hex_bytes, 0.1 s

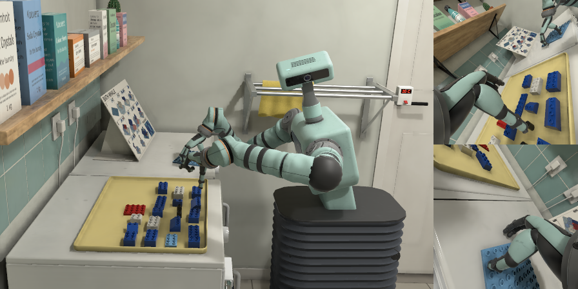R -72 658 1875, 0 100 1, -91 1 -42, 62, tips 12 -1 104, 18 74 106, 3 74 105. L -62 555 1442, -28 92 27, 67 39 -64, 61, tips 13 11 103, 13 -89 104, 5 -37 63. Base. Camera 1527, 1 30 95, 100 -4 0

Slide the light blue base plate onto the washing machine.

8C283A80C8008088116F97FF8168038008008008008008008008008008008008003EE800800800800800800800800800800800800
